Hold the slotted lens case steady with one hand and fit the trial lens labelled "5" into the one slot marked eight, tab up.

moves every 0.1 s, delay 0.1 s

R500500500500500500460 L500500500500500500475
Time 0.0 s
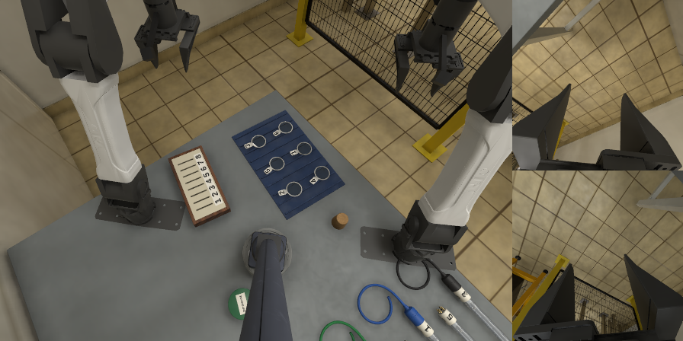C564 R598629363498600500401498515075 L453631384502600500401502513075

R499498500502497498460 L507500497501502501500
R496496500505491496460 L519499493504504502500
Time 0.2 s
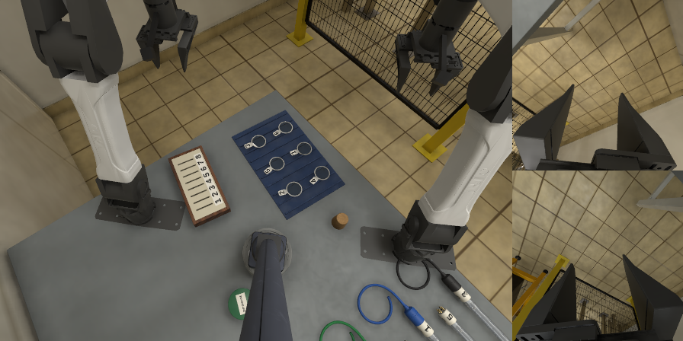C564 R598629363498600500401498514049 L454631383502600500401502514050

R493494499508485494477 L534500483504508503500
R488493497510478492500 L549501470504512504500
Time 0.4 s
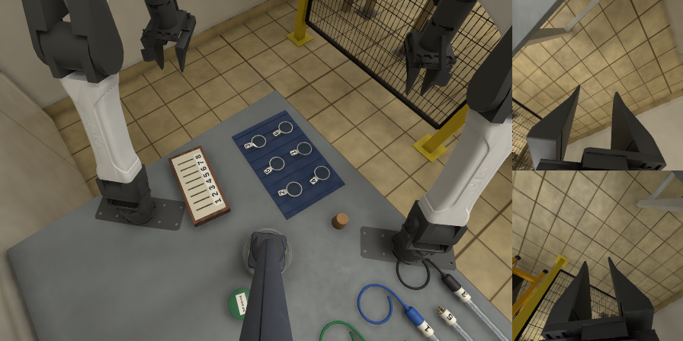C564 R597630362499600500401499511026 L456632382501600499401501517050

R486490498513474491500 L558500462506515503500
R486489500514473490500 L560501458507515502500
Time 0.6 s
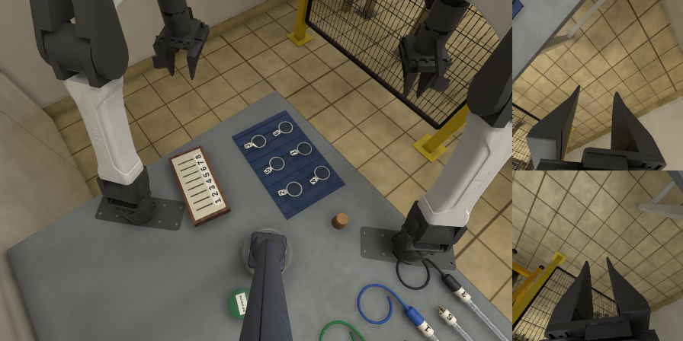C565 R594629361501600503400501500026 L465633376499600499404499526050

R488491501514473490500 L559503457508515500500
R490493502514473490500 L559506459509515499500
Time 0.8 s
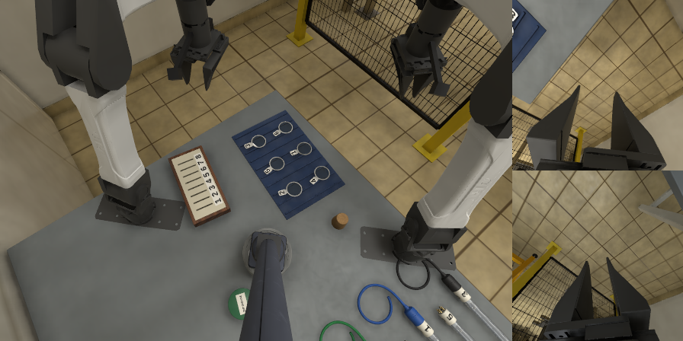C564 R591628360504600509401505488026 L475634368498600500407498536050

R490495503513473490500 L560509459510515497500
R490495503514473490500 L561510459511515496500
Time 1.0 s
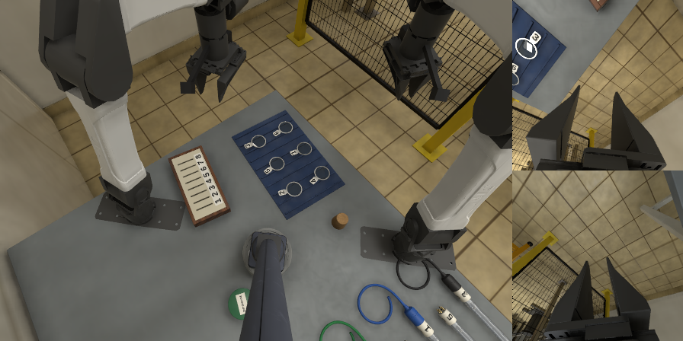C564 R589628359506599513403509477026 L483635361498600501411498545050

R489494503514473490500 L560511458512514494500
R488495502514473490500 L558511459513514492500
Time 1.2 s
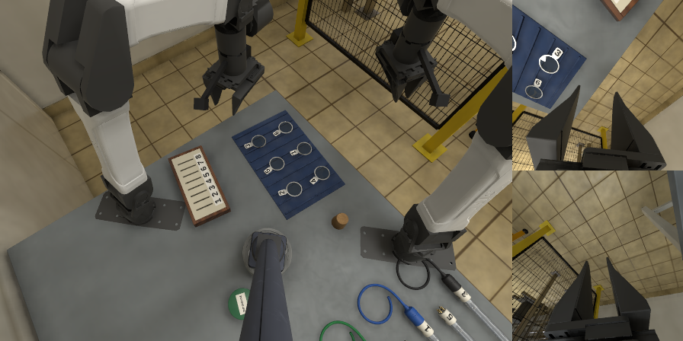C564 R587628358507598518407513466026 L492637353499600504416497554050

R487494502514473490500 L558509459513514490500
R487494502514473490500 L560507459514514487500
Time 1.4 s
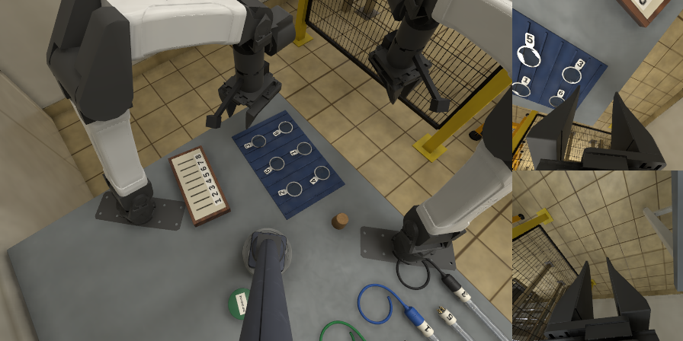C564 R585628357508597523412518455026 L500640345502600508421497562050

R488494503514475490500 L559505461514513485500
R489495503514477491500 L554504463513511485500
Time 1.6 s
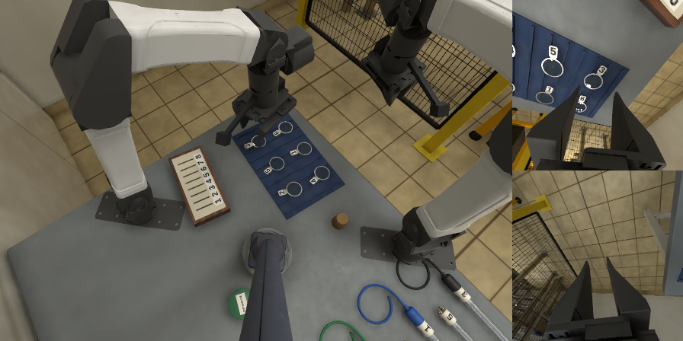C564 R582628356508595529419523446026 L508641338508599511428498569050

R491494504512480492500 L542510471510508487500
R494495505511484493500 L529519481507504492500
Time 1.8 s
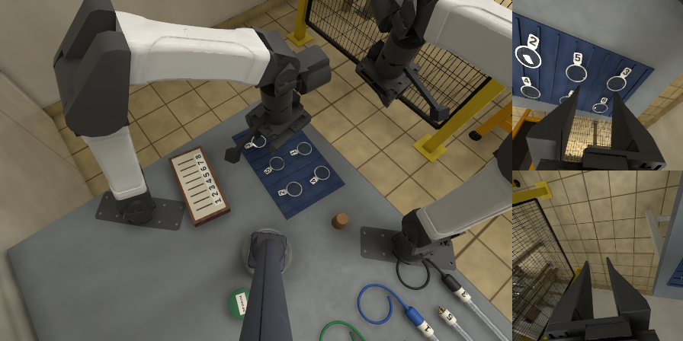C564 R580628355508594533425528440026 L514643332514598514433498574050

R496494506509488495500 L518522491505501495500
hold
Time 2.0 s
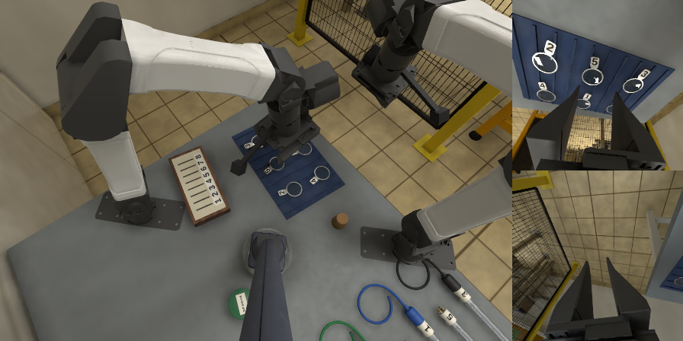C564 R579628356508593537430531436026 L517645328516597516435499576050

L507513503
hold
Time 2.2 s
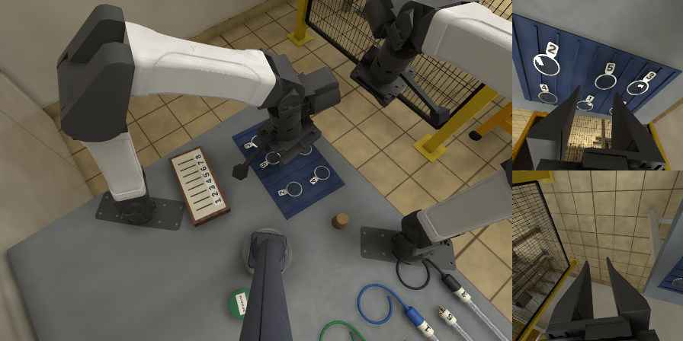C564 R579628356508592538432533435026 L518646329518597517434499576050

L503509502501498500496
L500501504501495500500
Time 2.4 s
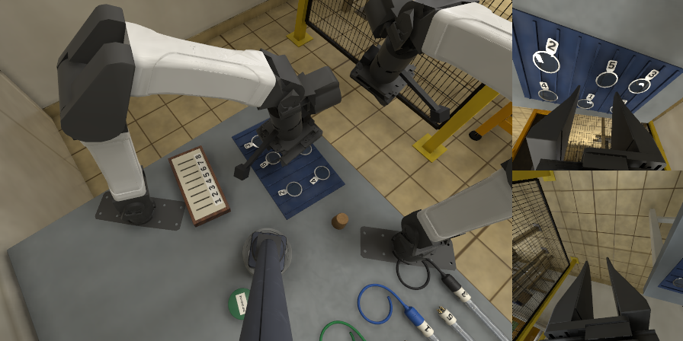C564 R579628357508592539432533435026 L519646329519597517434499575046

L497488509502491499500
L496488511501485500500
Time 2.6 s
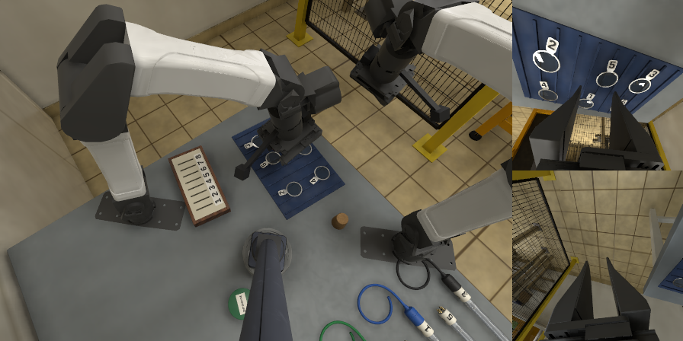C564 R579628357508592539432533435026 L519646329519597518433500574046

L495496512501480502500
L495504513500476502500
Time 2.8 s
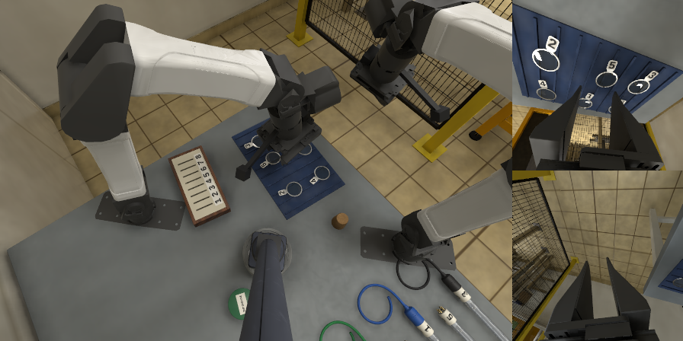C564 R579628357508592539432533435026 L518645330517597518429499570046

L497513512501474500500
L496518510500472500500
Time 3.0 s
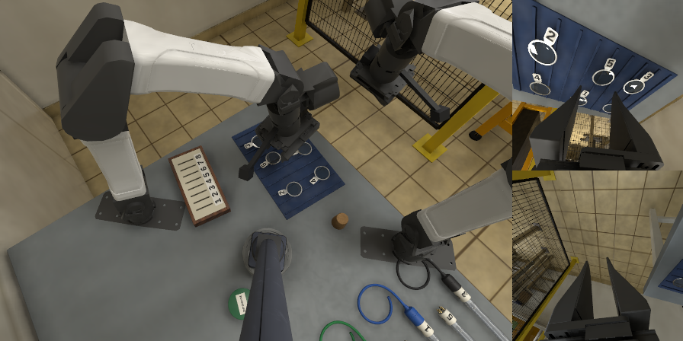C564 R579628357508592539432533435026 L518645332516597520422500563046

L496520508500472500500
L495521506500474500500
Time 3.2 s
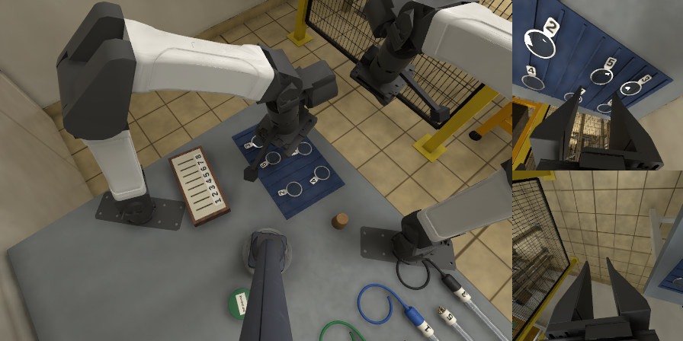C564 R579628357508592539432533435026 L518647333514597522416501554046

L496520506500477500500
L497516506501482500500
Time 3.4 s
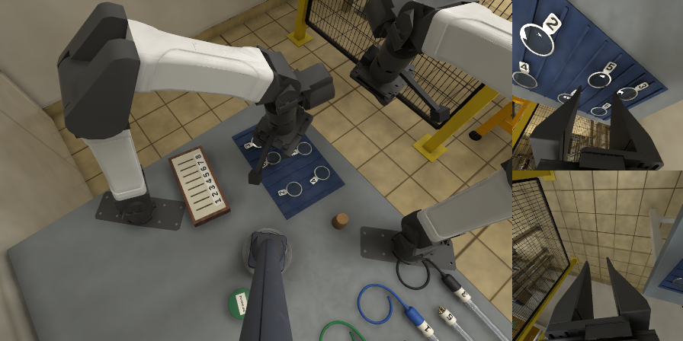C564 R579628357508592539432533435026 L517648333512597522411501545046

L499513506
hold
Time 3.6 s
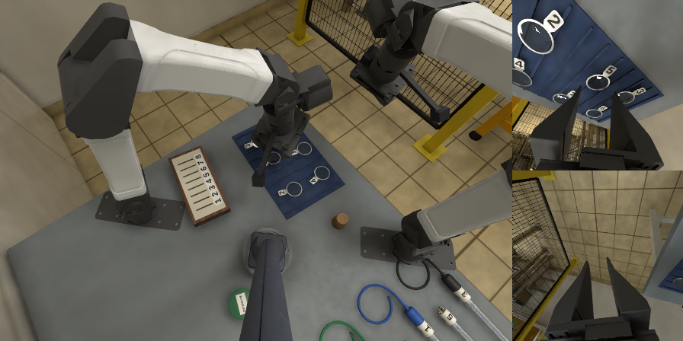C564 R579628357508592539432533435026 L517649333511597523408501539046

hold
L499511504
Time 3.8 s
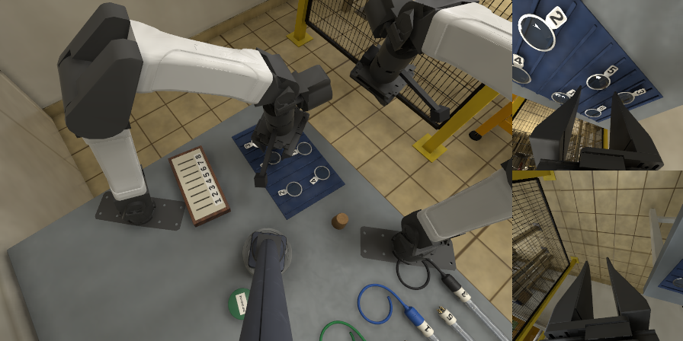C564 R579628357508592539432533435026 L517649333511597524407502538046

L499515501499497500500
L500520498497498500500
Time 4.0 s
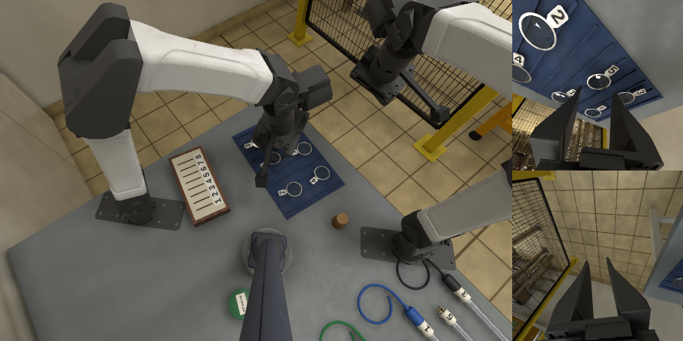C564 R579628357508592539432533435026 L517649333511596524407502537046

L500524497496498500500
L501526497
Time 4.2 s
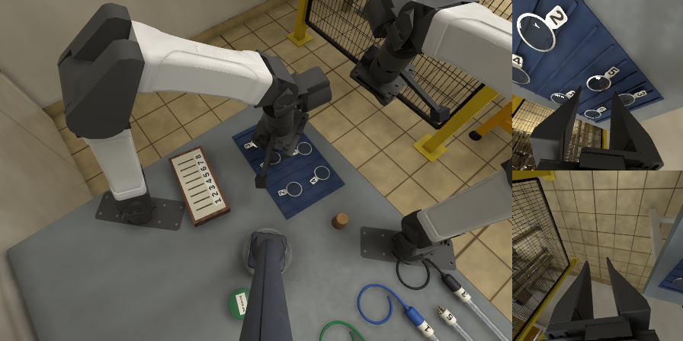C564 R579628357508592539432533435026 L517651333511597523407502537046

L501524498
L501521499498498499497
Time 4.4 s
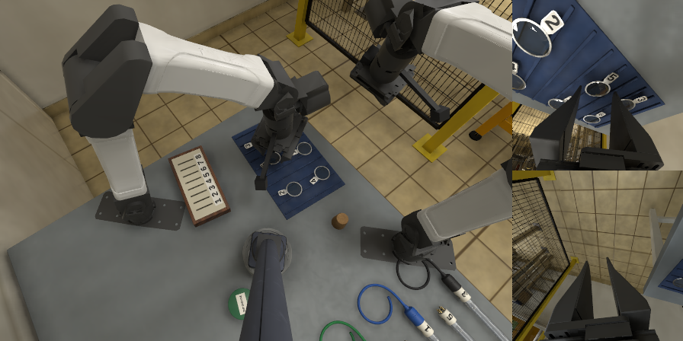C564 R579628357508592539432533435026 L517654332511597522407502537046

hold
L501514500498498499497
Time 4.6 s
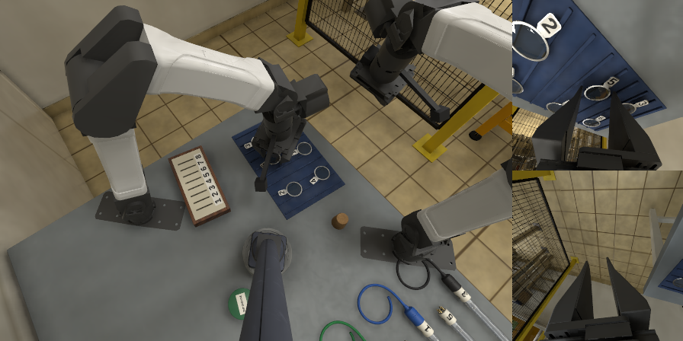C564 R579628357508592539432533435026 L517654332511597522407502537043

L501514500
hold
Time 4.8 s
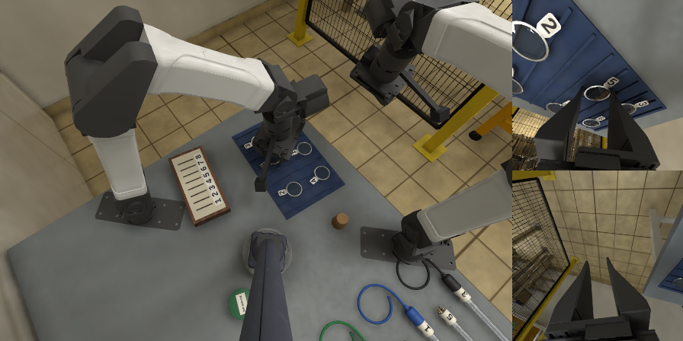C564 R579628357508592539432533435026 L517654332511597522407502537040

hold
L502505500498500496500
L503498499498503493493
L503497499
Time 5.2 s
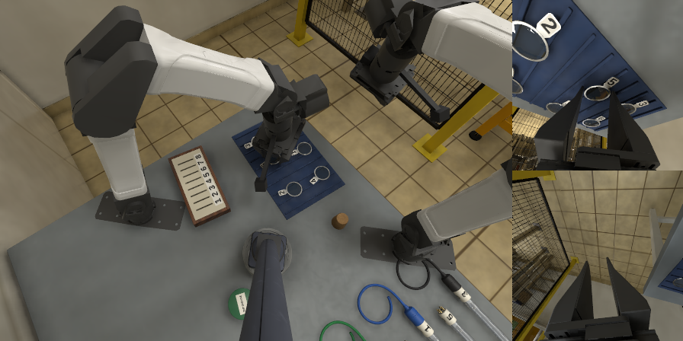C564 R579628357508592539432533435026 L517654332511597522407502537035

L503499499499503494500
hold
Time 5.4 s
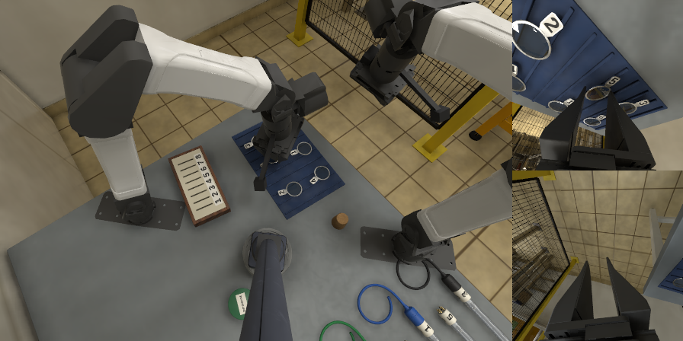C564 R579628357508592539432533435026 L517654332513597521408505538033

hold
L500499503500497500517
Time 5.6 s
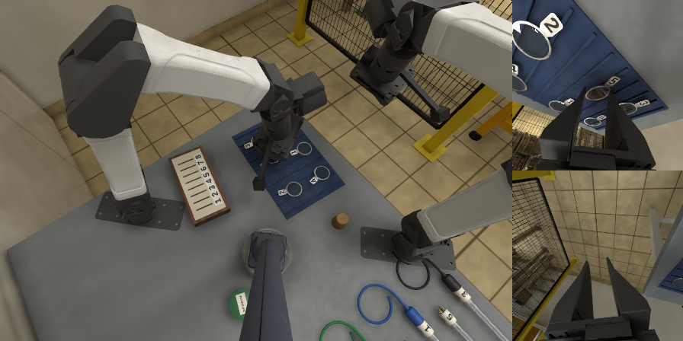C564 R579628357508592539432533435026 L517654332514597521408505538033

L499498506501492503500
L500495508501489504500
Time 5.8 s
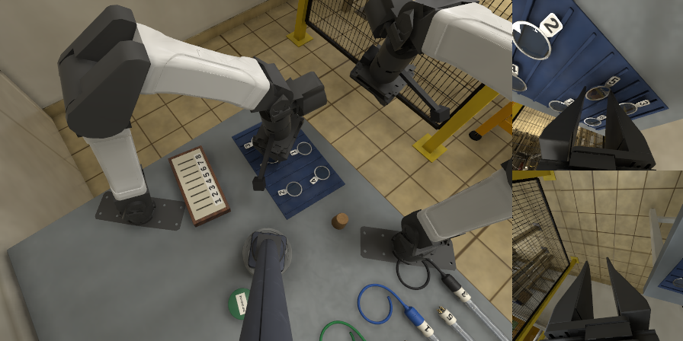C564 R579628357508592539432533435026 L517654332514597521408505539040

L501492509501487504500
L501492509501489504500
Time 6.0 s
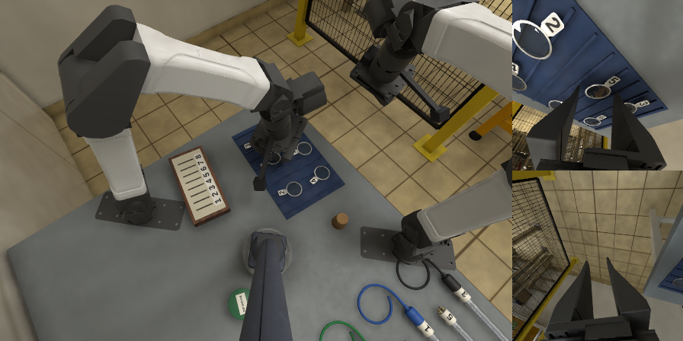C564 R579628357508592539432533435026 L517653333513597522407505535050

hold
hold
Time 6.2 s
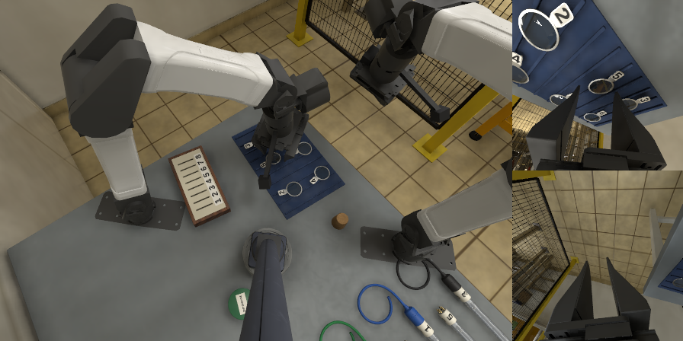C564 R579628357508592539432533435026 L519651334513596523405505531050

L495502503
L495503502499497504506
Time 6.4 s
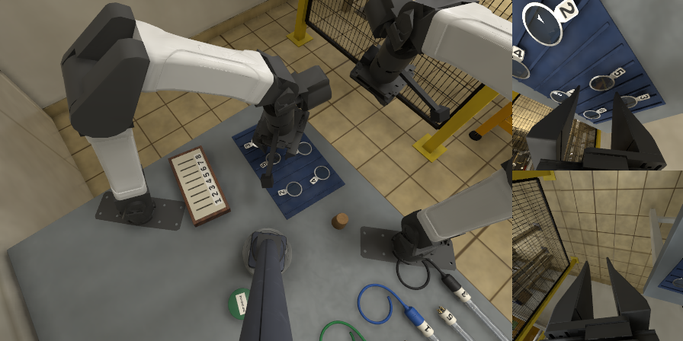C564 R579628357508592539432533435026 L518651334511597523405504530050

L491507496494500503500
L486510490487503503500
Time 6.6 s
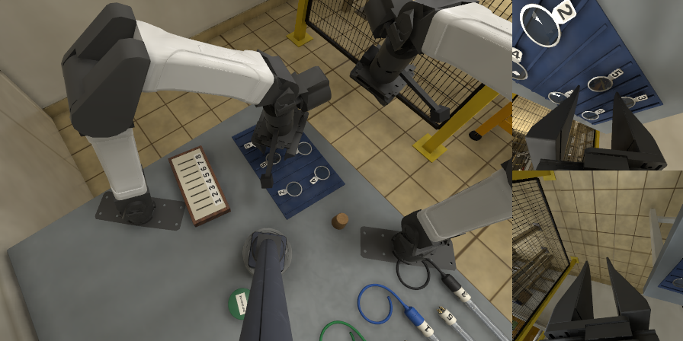C564 R579628357508592539432533435026 L518651334511597523405503530056

L485511487483504501500
L486511486481505500500
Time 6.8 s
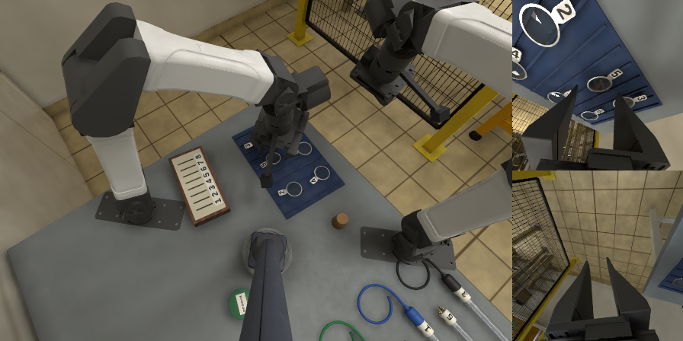C564 R579628357508592539432533435026 L517651334511597520405505529056

L494513484485506498500
L505514484490507496500
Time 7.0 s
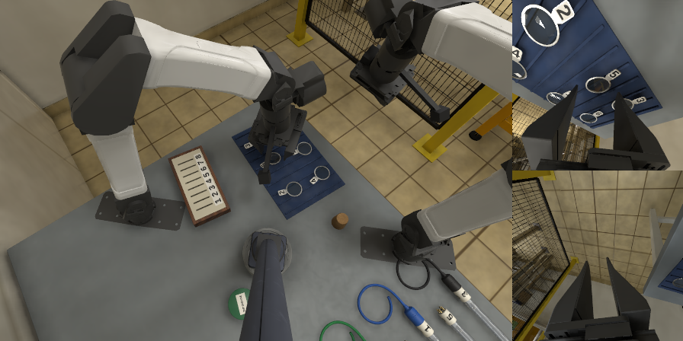C564 R579628357508592539432533435026 L516652333513598513405508530056

L508516485494507496500
L509517490
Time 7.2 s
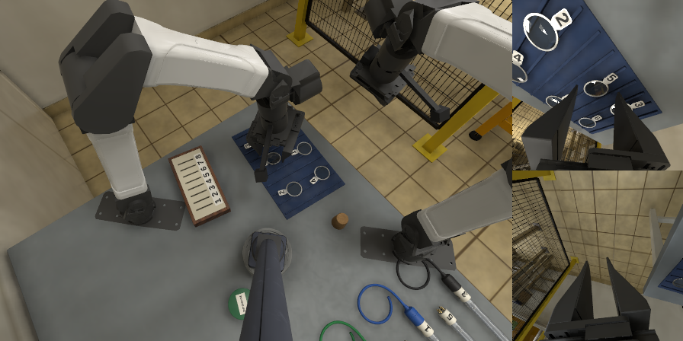C564 R579628357508592539432533435026 L516652331515599509406511532056

L507516493
L505514494
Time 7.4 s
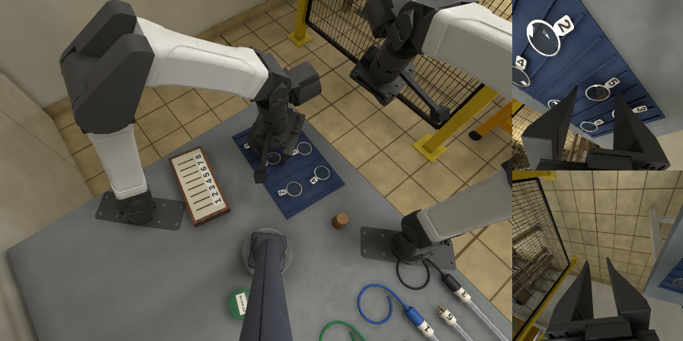C564 R579628357508592539432533435026 L517653330516598508406513533056

hold
hold
L504514494498503499496
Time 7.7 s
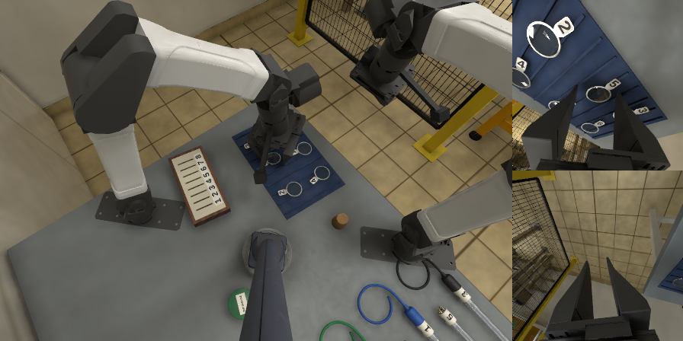C564 R579628357508592539432533435026 L517653330516598508406513533056

hold
L504513494498503499497
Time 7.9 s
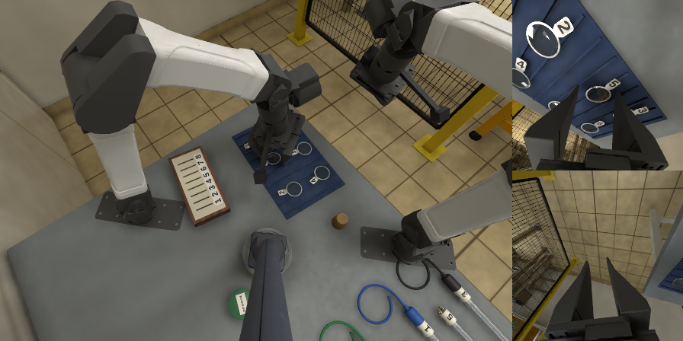C564 R579628357508592539432533435026 L517654330516598508407513533052

hold
hold
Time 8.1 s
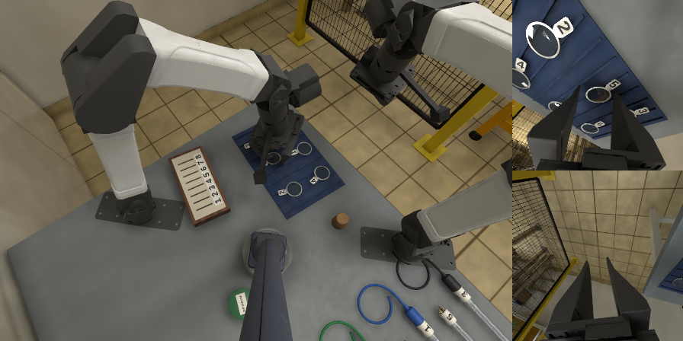C564 R579628357508592539432533435026 L517654330516598508407513533049

hold
L504514494
L505514494
L512511497498503498500
L519507499499503496500
L521506500
L521506500500503495500
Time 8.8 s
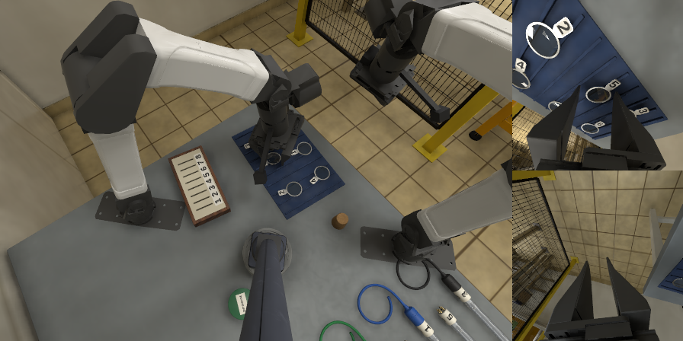C564 R579628357508592539432533435026 L517654330516598507407513533049

L519504500500503495500
hold
